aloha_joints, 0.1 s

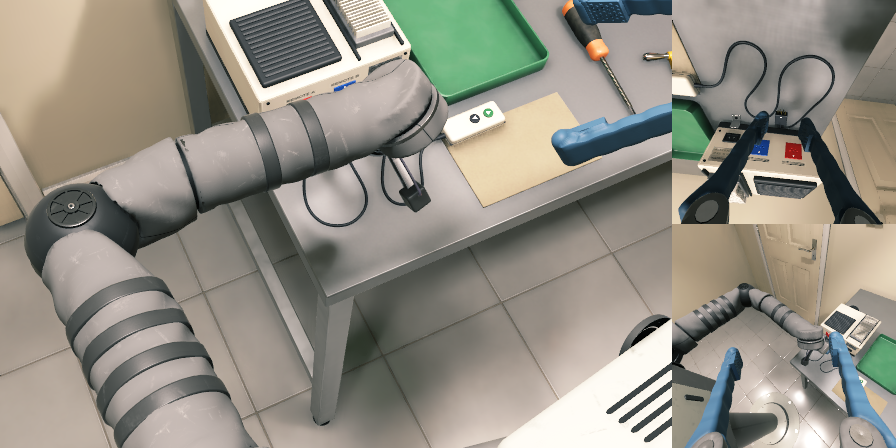R joints 89 35 -23 131 -117 117 0, 344 -62 497, 38 72 -58, 88 -47 -2, 124. L joints 82 22 -91 103 -156 106 57, 572 40 71, 41 6 -91, -14 99 0, 44. Camera -7 252 1059, 43 -15 -89, -25 -97 4
[1.434, 0.386, -1.595, 1.799, -2.724, 1.842, 0.992, 0.35, 1.559, 0.608, -0.398, 2.293, -2.043, 2.048, -0.004, 1.00]

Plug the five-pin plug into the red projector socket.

[1.439, 0.376, -1.612, 1.787, -2.724, 1.830, 1.019, 0.35, 1.557, 0.608, -0.397, 2.294, -2.043, 2.047, -0.004, 1.00]
